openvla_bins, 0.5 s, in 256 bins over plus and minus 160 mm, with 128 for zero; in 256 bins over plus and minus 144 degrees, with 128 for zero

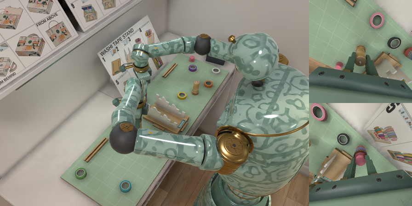R -61 -72 1347, -1 68 73, -36 -68 63, 28. L -71 87 1212, 0 69 73, 20 -71 67, 28. Base. Camera 1048, 0 -68 -73

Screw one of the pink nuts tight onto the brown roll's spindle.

128 128 128 128 124 123 100 128 128 128 128 128 128 0 128 128 128
